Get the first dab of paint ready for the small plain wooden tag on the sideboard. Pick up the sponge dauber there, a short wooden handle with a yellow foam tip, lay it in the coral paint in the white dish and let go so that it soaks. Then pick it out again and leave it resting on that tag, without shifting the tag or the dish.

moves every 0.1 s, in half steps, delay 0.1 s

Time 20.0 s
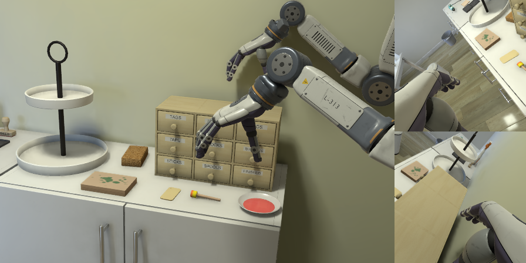C519 R543570574500600500403500524096t515488623i521606624m504606625r487607622l472604602e633567553 L521589468500600500597500476096t515512623i521394624m504394625r487393622l472396602e599567405

hold
Lm500502500
Li498500500m500519499r500511501l500502501
Li496500500m500544485r500542494l502524507
Li495500500m502555462r502563467l506554496
Lm502541456r503551448l507561468
Li498500500m502518469l505539455
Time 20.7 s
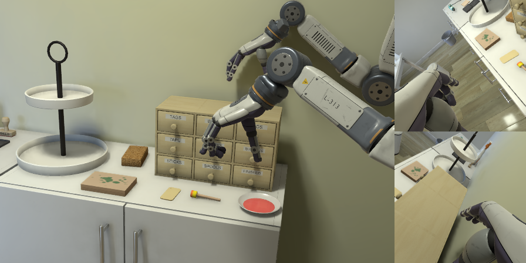C519 R543570574500600500403500524096t515488623i521606624m504606625r487607622l472604602e633567553 L521589468500600500597500476076t515512623i517395624m505447599r488450603l476437606e599567405

Ll501511465
Lm500501494l500500486
Lt500499500i500501500m500500495r500499495l500499493
R500498500 L498502505500504500500t500488501i500511501
R497496499 L497504511500510500500t500486501i500512501
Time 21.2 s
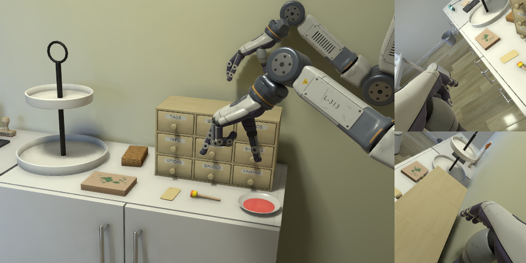C519 R543570573500600500403500524096t515488623i521606624m504606625r487607622l472604602e633567553 L521589469500600500597500476070t515511623i516396624m506457575r490460568l478461561e599567405

R494492497 L494506519500520500500t500487499i499515495
R492490493 L492506527500528500500t500489493i500514488
R491484491 L490508533500532500500t501487485i501513483
R488478491 L490510535500534500500t500489485i501510488
R483476489 L490512535500536500500t501489489i501510494
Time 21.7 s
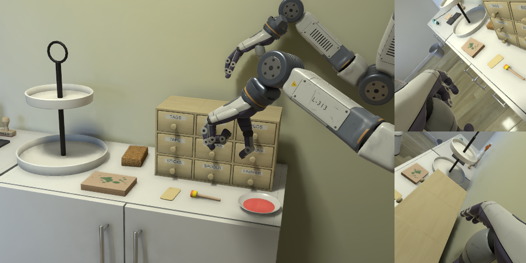C519 R541567572500600500403500524096t515488623i521606624m504606625r487607622l472604602e631566554 L520591475500600500589500455034t516488614i516421610m506457574r490460566l478461559e594566404

R482474487 L491510537500538500500t501490495i501510499
R481470485 L490510535502536499500i501505500
R481468485 L490510535502536499500t501492499i501505500
R480468484 L491512537503536501500t499501499i500503499r500500499
R478468485 L492510539501536502500t500494497i502511495m500500498r500500497l501499498
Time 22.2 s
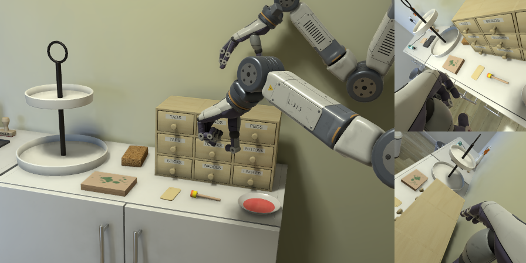C519 R536560568500600500403500524096t515488623i521606624m504606625r487607622l472604602e622565555 L517593485500600500569500428015t517475606i517432608m506457574r490460566l478461559e583563403

R479468486e465488510 L491510537500536500500t500499500i500502500m500500501r499500500l501500500
R481468485e471484527 L491512537500536500500m500500501r500500501l500500501
R482472487e476484527 L491514537502536499500t500500501i499500502m500500501r500500501l500500501
R485476490 L490514540502536499500t501491497i502509496m500500497r500500498l500500498
R487480489 L490514540500536500500t501499500i500499500m500499500r500500501l501500500
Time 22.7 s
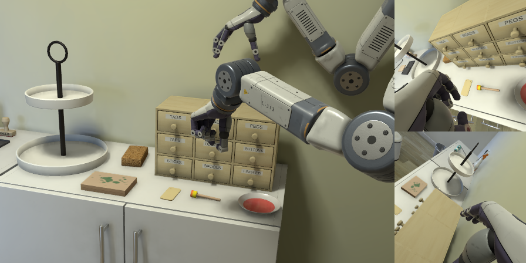C519 R531552565500600500403500524096t515488623i521606624m504606625r487607622l472604602e613561559 L514597495500600500541500409011t517472606i518437607m506457574r490460566l479461559e573559407

R488482491 L490514540500536500500t500501501m500500501r500500501l500500501
R492486493 L490516540500536500500m500500502
R494492497 L491518542502536499500
R497496499 L491520542501536502500
L491520542501536502500
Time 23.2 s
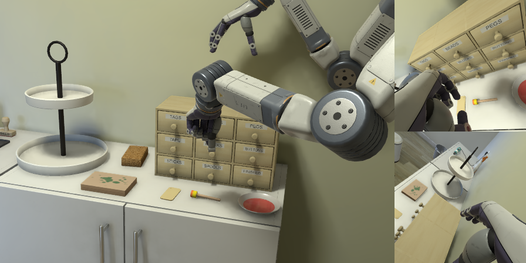C519 R528548563500600500403500524096t515488623i521606624m504606625r487607622l472604602e608559559 L512601506500600500509500400011t517472606i518435607m506457574r490460566l478461560e562554416

L490518540500532500500
L491516534500530500500
L493516529500526500500
L493514524500520500500
L495510521500516500500
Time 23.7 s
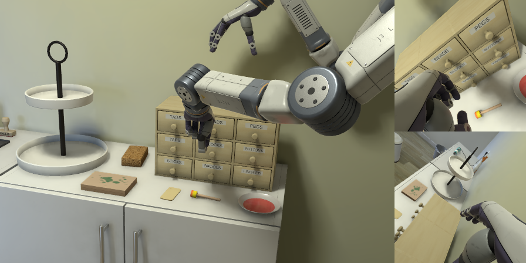C519 R528548563500600500403500524096t515488623i521606624m504606625r487607622l472604602e608559559 L510606515500600500482500402011t517472606i518435607m506457574r490460566l478461560e555549430

L499506514500512500500
L499502507
L498502501500502500500
hold
hold
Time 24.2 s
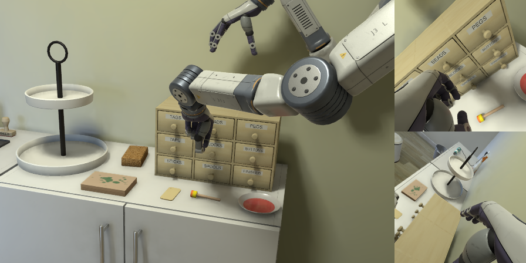C519 R529548563500600500403500524096t515488623i521606624m504606625r487607622l472604602e608559559 L509607517500600500475500403011t517472606i518435607m506457574r490460566l478461560e554546436

hold
R500504500 L501504502
R500514500e500514500 L500514500e499514498
R500530500e498530501 L500530500e499532498
R500542500e500542500 L500542500e501544497
R498552501e506546499 L498552501e501544502
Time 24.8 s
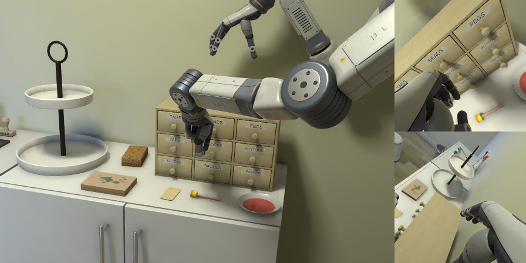C519 R529551563500600500403500524096t515488623i521606624m504606625r487607622l472604602e608562559 L509611517500600500475500403011t517472606i518435607m506457574r490460566l478461560e554549436

R500554500e508546498 L500554500e502544504
R500550500e504546500 L500548500e501544502
R500542500e500542500 L501540502e500544500
R500540500e498542501 L500540500e499542498
R500542500e500542500 L500544500e502542499
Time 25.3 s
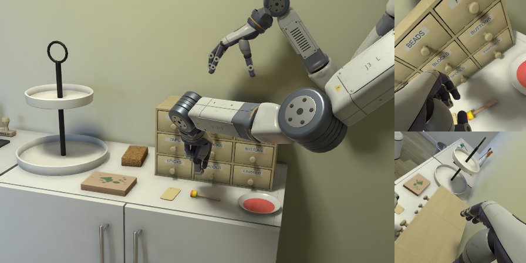C519 R529564563500600500403500524096t515488623i521606624m504606625r487607622l472604602e609574559 L509624518500600500475500403011t517472606i518435607m506457574r490460566l478461560e554560437

R500542500e500542500 L499542498e500544500
R500542500e500542500 L500542500e500544500
R500540500e500542500 L500542500e499542498
R500540500e500542500 L500540500e499542498
R500534500e494540501 L500532500e498542496
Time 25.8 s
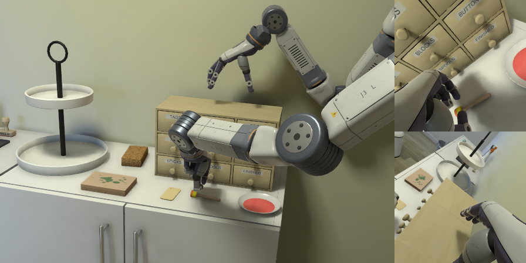C519 R528576563500600500403500524096t515488623i521606624m504606625r487607622l472604602e609586559 L509635518500600500475500403011t517472606i518435607m506457574r490460566l478461560e554572437

R500522500e490530503 L500522500e500534496
hold
hold
hold
hold
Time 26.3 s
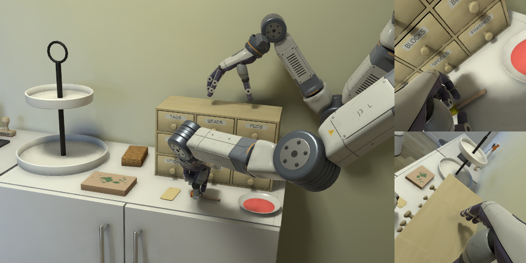C519 R528580563500600500403500524096t515488623i521606624m504606625r487607622l472604602e608591559 L509640517500600500475500403011t517472606i518435607m506457574r490460566l478461560e554578436

hold
L501502502
L504504503
L507506505
L507508505501502502500
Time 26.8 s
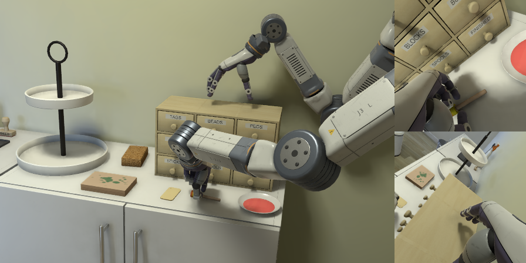C519 R528580563500600500403500524096t515488623i521606624m504606625r487607622l472604602e608591559 L509640518500600500475500403011t517472606i518435607m506457574r490460566l478461560e554578436

L506510503
L503510501
L501510502
L500512500
L500512500
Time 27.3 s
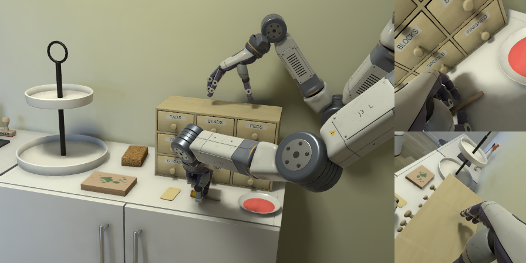C519 R528580563500600500403500524096t515488623i521606624m504606625r487607622l472604602e608591559 L511642519500600500474500403011t517472606i518435607m506457574r490460566l478461560e555579437

L500512500
L500500500
Li499499501
hold
hold
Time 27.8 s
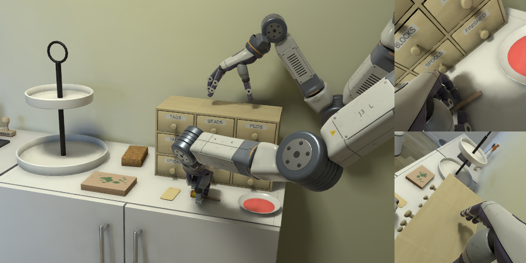C519 R529580563500600500403500524096t515488623i521606624m504606625r487607622l472604602e608592559 L511643519500600500474500403011t517472606i518435607m506457574r490460566l478461560e555579438

Li500499501
hold
Lt500497500i500503500
Lt500495500i500505500
L500500500
Li500505500
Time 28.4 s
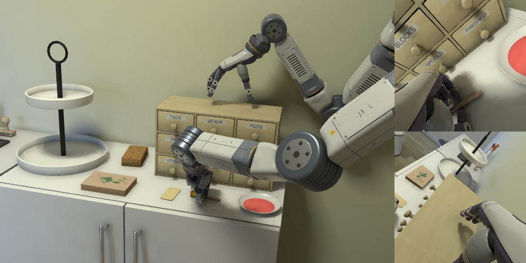C519 R529580563500600500403500524096t515488623i521606624m504606625r487607622l472604602e608592559 L511643519500600500474500403008t517470606i518437608m506457574r490460566l478461560e555579438

Lt500498500i500505500
Li500505500
Lt500498500i500505500
Lt501497500i501505500
Li501505500
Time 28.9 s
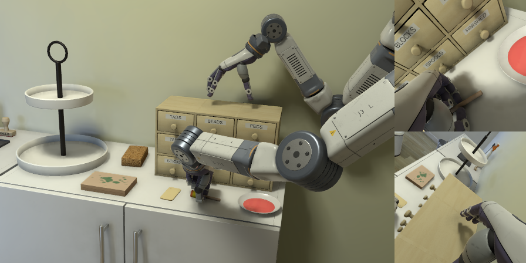C519 R529580563500600500403500524096t515488623i521606624m504606625r487607622l472604602e608592559 L511643519500600500474500403000t517466606i519444608m506457574r490460566l478461560e555579438

Lt500500499i500501499
Lt500498498i500503498m500500498r500500498l501500499
Lt501495496i501505496m500500497r500500497l501500497
Lt501494497m500500497
Lt501493497i501506497m500500497r500500497l501500497
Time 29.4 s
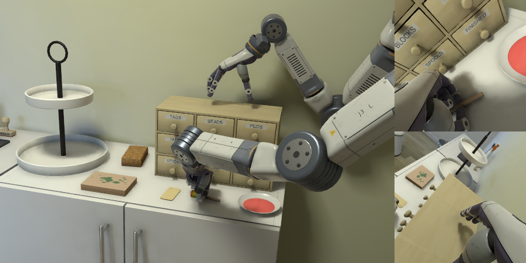C519 R528580563500600500403500524096t515488623i521606624m504606625r487607622l472604602e608592559 L511643519500600500474500403000t517465606i519446607m506457573r490460565l479461559e555579438

Lm500500497r500500497l501500497
Lm500500497
Li501506497m500500497r500500497l500500498
hold
Lm500500497r500499497l500500498
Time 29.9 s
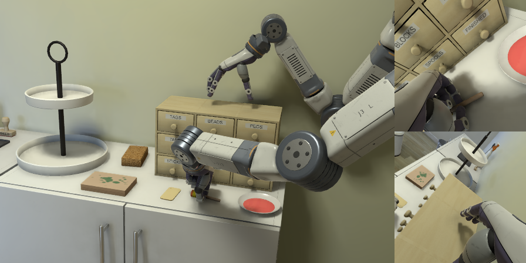C519 R528580563500600500403500524096t515488623i521606624m504606625r487607622l472604602e608592559 L511643519500600500474500403000t518464605i519447607m506457567r490460560l479461554e555579438

hold
Lm500500497r500499498l500499498
L500492500
L500484500m500499498r499499498
L504472498500498500500
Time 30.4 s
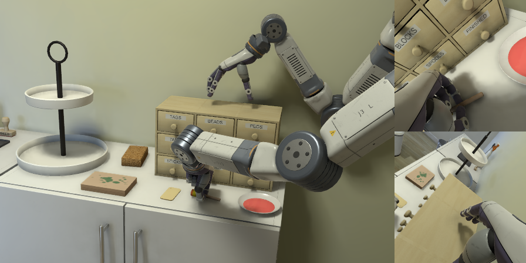C519 R528580563500600500403500524096t515488623i521606624m504606625r487607622l472604602e608592559 L511642519500600500474500403000t518464605i519447608m506456564r490459557l479460552e555579437

L510462497499496498500m500499499r499499499l500499499
L527462492499490498500
L550470487500482500500
L574480480500474500500
L586484478500470500500
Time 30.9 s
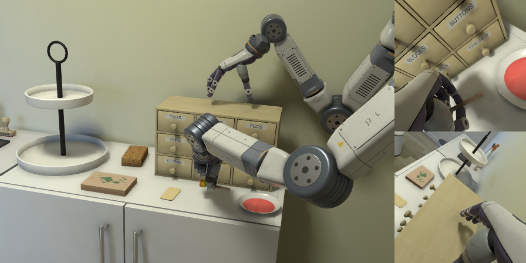C519 R528581563500600500403500524096t515488623i521606624m504606625r487607622l472604602e608592559 L518634517500600500484500401000t518464605i519447608m506455563r490458556l478459551e557583429

L588496477499468498500
L584508479499470498500
L575514482499474498500
L562514484500478500500
L545510487502482499500
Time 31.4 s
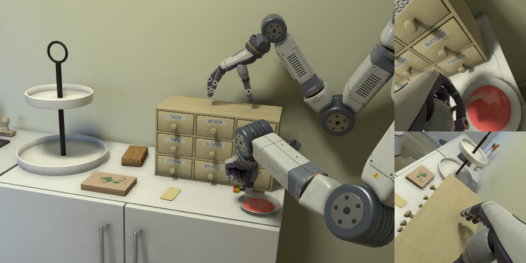C519 R529580563500600500403500524096t515488623i521606624m504606625r487607622l472604602e608592559 L540634511500600499510499401000t518464605i519447608m506455563r490458556l478459551e573593415

L531506490500488500500
L518504495500494500500
hold
hold
hold
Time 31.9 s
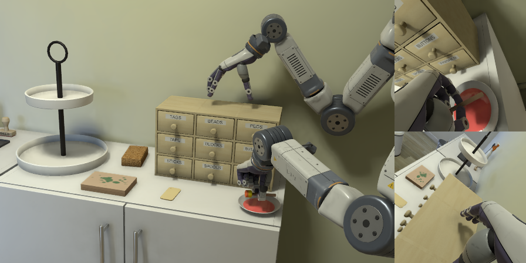C519 R529580563500600500403500524096t515488623i521606624m504606625r487607622l472604602e608592559 L546636509500600500518500402000t518464605i519447608m506455563r490458556l478459551e581596411

L500512500
L500522500t500494498i501507496r500499500l500499500
L500526500
L500520500t500496498i501505497
L500516500t501498499i501502499l500501500
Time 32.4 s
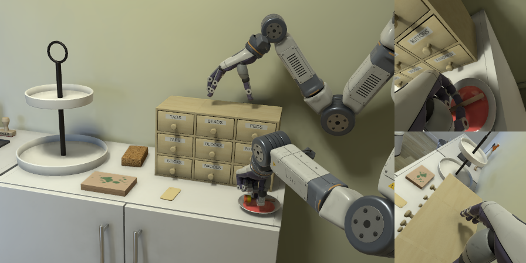C519 R528580563500600500403500524096t515488623i521606624m504606625r487607622l472604602e608592559 L545640509500600500518500402000t517464606i519447607m506455563r490457556l478458551e582596411

L500510500t501501500i500499500r500501500
Lt501503501i500497500
Lt500505501i499495500
Lt500507502i499491500m500501505r500501502l501501504
Lt500503500i499493500m500501506r500501506l501501503
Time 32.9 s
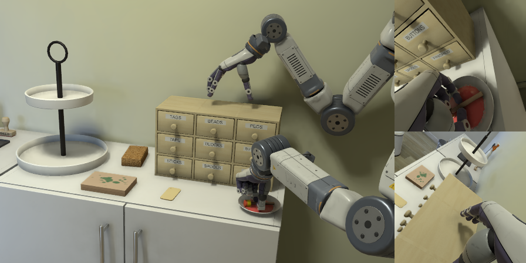C519 R528580563500600500403500524096t515488623i521606624m504606625r487607622l472604602e608592559 L546642509500600500518500402004t518468607i519442608m506455563r490458556l477459551e582597411

Lt500499499i499496500m500500506r500501505l501501506
Lm500500506
Lm500500506r500500502
Lm500501504r500500502l500500502
Li500501500m500500502r500500502
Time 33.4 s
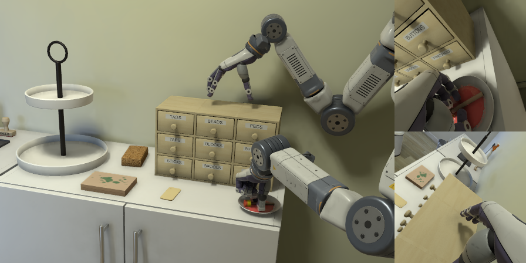C519 R528580563500600500403500524096t515488623i521606624m504606625r487607622l472604602e608592559 L546642509500600500518500402007t518469606i518437608m506457573r490459562l478460557e582597411

Lr500500502
L500496500r500500502l501500501
L500484500r500500502
L500472500
L500458500
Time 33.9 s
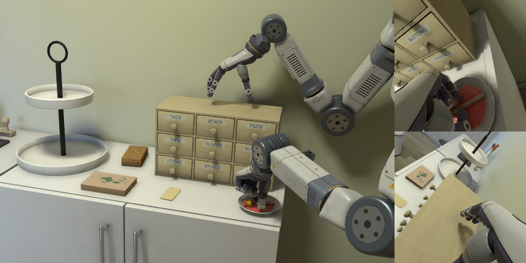C519 R528580563500600500403500524096t515488623i521606624m504606625r487607622l472604602e608592559 L546639509500600500518500402006t518468606i518437608m507457574r490460565l479460559e582596411

L500456500
L500462500
L500476500
L500488500
hold
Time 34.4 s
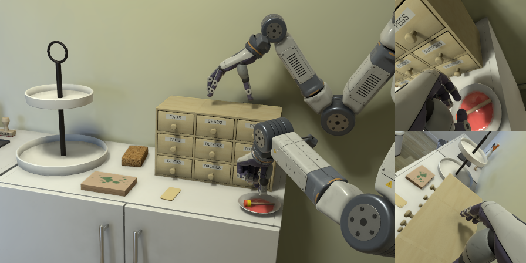C519 R528580563500600500403500524096t515488623i521606624m504606625r487607622l472604602e608592559 L546631509500600500518500402006t518468606i518437608m507457574r490460566l479460559e580596411

hold
hold
hold
hold
hold
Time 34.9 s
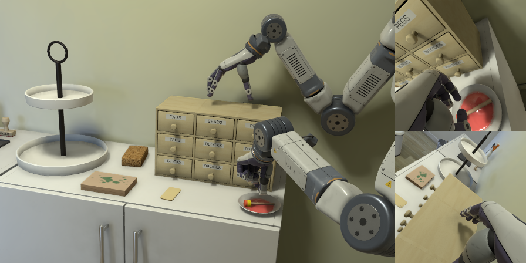C519 R528580563500600500403500524096t515488623i521606624m504606625r487607622l472604602e608592559 L546630509500600500518500402006t518468606i518437608m507457574r490460566l479460559e580596411

L497514499
L497526499
L497532499
L497530499
L498526501500502500500
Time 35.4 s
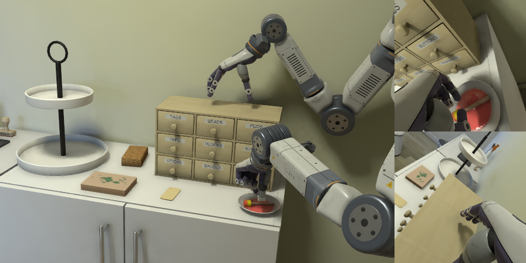C519 R528580563500600500403500524096t515488623i521606624m504606625r487607622l472604602e608592559 L545636509500600500518500402006t518468606i518437608m507457574r490460566l479460559e580596411

L500524500
L500520500
L502516499t500495500i501505500
L500512500
L500508500i501505500
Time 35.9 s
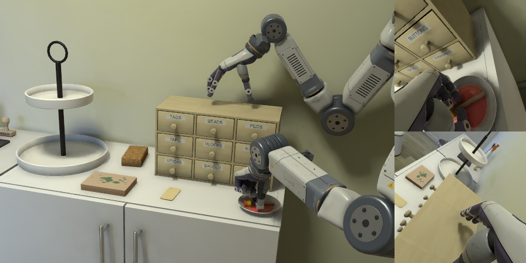C519 R528580563500600500403500524096t515488623i521606624m504606625r487607622l472604602e608592559 L545641509500600500517500401003t518466606i518440608m507457574r490460566l479460559e581596411

Li500505500
L500502500i500505500
Lt500499501i500505500
Lt500501499i500501498
Lt500496498i501505497m500500498r500500498l500500498
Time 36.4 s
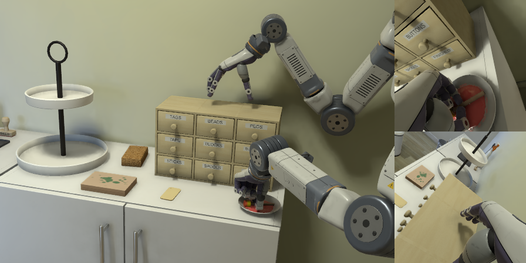C519 R529580563500600500403500524096t515488623i521606624m504606625r487607622l472604602e608592559 L545642509500600500517500401000t517464607i519446609m507457574r490460566l479460559e581596411

Lt501493496i502508496m500500497r500500497
Lm500500497l501500497
Lt501494497i501506497m500500497r500500497
Lt501495498i500505497m500500497r500500497l501500498
Lt501494498i500506497m500500497l500500498
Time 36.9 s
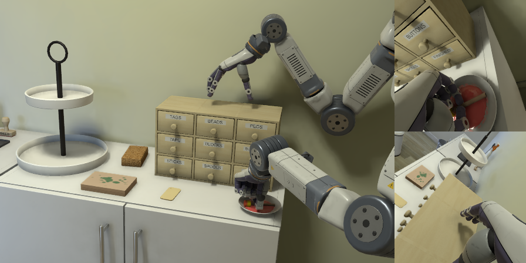C519 R529580563500600500403500524096t515488623i521606624m504606625r487607622l472604602e608592559 L545642509500600500517500401000t518464606i520447608m507456570r490460562l479460556e581596411

Lt501493497i501506496m500500497r500500497l500500498
hold
L500496500i501507496m500500497r500499497l500499498
L500488500
L498474501500498500500
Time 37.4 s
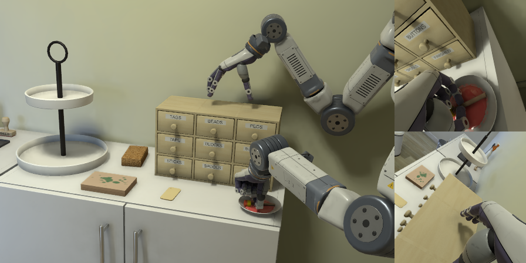C519 R528580563500600500403500524096t515488623i521606624m504606625r487607622l472604602e608592559 L545641509500600500517500401000t518464606i520447608m507456566r490459558l479460553e581596411

L489462501500496500500t501492496m500499498r500499499l500499498
L473458505501490502500
L448470510503480501500
L430482513504470500500r499499499
L416488516505466502500e470488523
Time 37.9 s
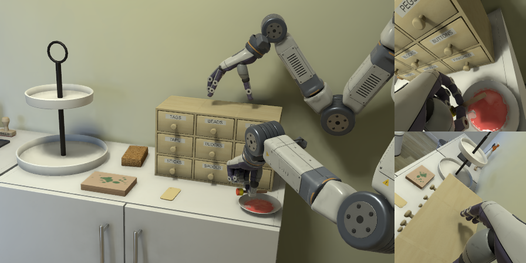C519 R529580563500600500403500524096t515488623i521606624m504606625r487607622l472604602e608592559 L537633510500600501527501404000t518463606i520447608m507455563r490458557l478459551e579595413

L409490518504464503500e466486530
L405490518504462503500e474490539
L409496518504462503500
L408504519505460504500
L409512518503462505500
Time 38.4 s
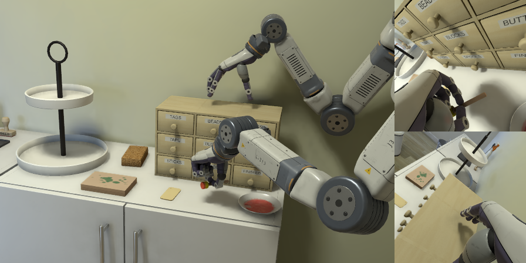C519 R528580563500600500403500524096t515488623i521606624m504606625r487607622l472604602e608592559 L513631515498600504558505419000t518463606i520447608m507455563r489458556l478458551e572593422

L411516517503464505500
L417516516503466505500
L430514513503470505500
L444510510502476504500e477478533
L458508507502482504500e474478519
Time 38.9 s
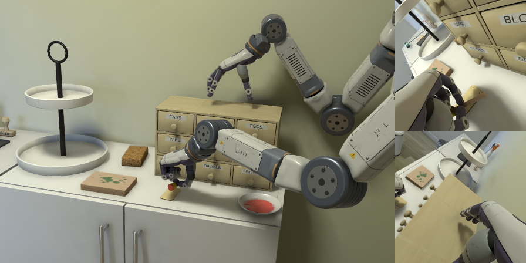C519 R528580563500600500403500524096t515488623i521606624m504606625r487607622l472604602e608592559 L492635519493600506579509440000t518463606i520447608m507455563r489458556l478458551e568589437

L473506505502488504500e481484511
L488504502
hold
hold
hold
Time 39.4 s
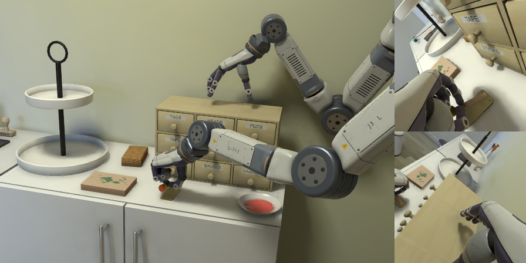C519 R528580563500600500403500524096t515488623i521606624m504606625r487607622l472604602e608591559 L487636520491599506583511446000t518463606i520447608m507455563r489458556l478458551e564585440

L503512505498496501500e496498502
L505522509497494499500e491494505
L505524509499494498500e491492505
L503522505t500494497i500506496e495494503
L501516502t500498499i500502499e493494499
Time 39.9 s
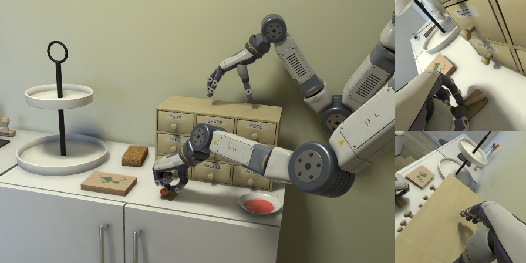C519 R528580563500600500403500524096t515488623i521606624m504606625r487607622l472604602e608592559 L487640521491600505585510449000t518463606i520447608m507455563r489458556l478458551e562584440

L500510500t500501500i500499500e492494498
L499506498t500503500i500497500e495496498
Lt500506500i500495500e499500498
Lt500507500i499489499m500501505r500500503l500501504
Lt500504500i498492499m500500506r500501504l500501503
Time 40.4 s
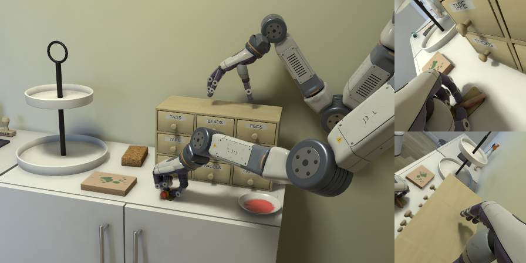C519 R529580563500600500403500524096t515488623i521606624m504606625r487607622l472604602e608591559 L487642521491599505585510449003t517468606i520443608m507455563r489458556l478458551e561583440

Lt500500501i498496499m500500506r500500505l501502506
Lt500498500i499500500m500500506r500501505l501501503
Lt500499500m500501505r500500503l500500503
Lr500500502l500500502
L500498500r500500502
